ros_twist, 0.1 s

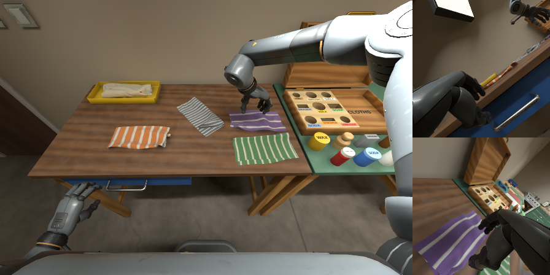R 637 -195 961, 1 -1 -100, 29 -96 1, 61, tips 16 8 124, 27 86 125, 6 86 125, -16 86 121. L 304 385 856, 70 -5 -71, -71 6 -70, 37, tips 17 -20 123, 26 -74 125, 6 -74 125, -15 -74 121. Base. Head 0 52. Camera 125 0 1415, 62 0 -79, 0 -100 0

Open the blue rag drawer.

right_twist: {linear: {x: 0.052, y: -0.090, z: -0.034}, angular: {x: 0.01, y: -0.02, z: -0.59}}
right_gripper: {position: 0.062}
right_thumb: {thumb_x: 0.000, thumb_y: 0.000, thumb_z: 0.000}
right_index: {index_x: 0.000, index_y: 0.000, index_z: 0.000}
right_middle: {middle_x: 0.000, middle_y: 0.000, middle_z: 0.000}
right_ring: {ring_x: 0.000, ring_y: 0.000, ring_z: 0.000}
left_twist: {linear: {x: 0.010, y: -0.105, z: -0.076}, angular: {x: -0.04, y: -0.51, z: 0.16}}
left_gripper: {position: 0.038}
left_thumb: {thumb_x: 0.000, thumb_y: 0.000, thumb_z: 0.000}
left_index: {index_x: 0.000, index_y: 0.000, index_z: 0.000}
left_middle: {middle_x: 0.000, middle_y: 0.000, middle_z: 0.000}
left_ring: {ring_x: 0.000, ring_y: 0.000, ring_z: 0.000}
cmd_vel: {linear: {x: 0.000, y: 0.000}, angular: {z: 0.00}}
head: {pan: 0.00, tilt: 0.00}
